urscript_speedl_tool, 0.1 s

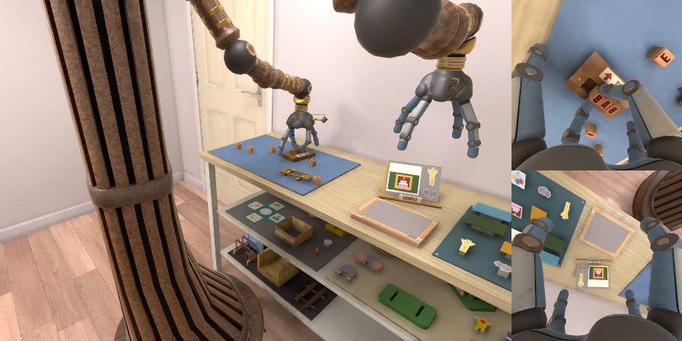R 478 254 763, 0 100 0, -43 0 91, 195, tips 0 -110 179, 109 0 179, 0 109 179, -109 0 179. L 207 489 1337, 0 100 0, 54 0 -84, 20, tips 0 21 178, 116 0 177, 0 -19 178, -116 0 177. Base. Camera 539, 0 42 91, 100 1 0

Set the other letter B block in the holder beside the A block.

speedl(in_tool([0.000, 0.000, 0.000, 0.00, 0.00, 0.00]), a=5) # right
rq_move(0) # right
set_thumb([0.000, 0.000, 0.000]) # right
set_index([0.000, 0.000, 0.000]) # right
set_middle([0.000, 0.000, 0.000]) # right
set_ring([0.000, 0.000, 0.000]) # right
speedl(in_tool([-0.004, 0.002, 0.006, 0.00, 0.00, 0.00]), a=5) # left
rq_move(248) # left
set_thumb([0.000, 0.000, 0.000]) # left
set_index([0.000, 0.000, 0.000]) # left
set_middle([0.000, 0.000, 0.000]) # left
set_ring([0.000, 0.000, 0.000]) # left
set_base([0.000, 0.000, 0.00])
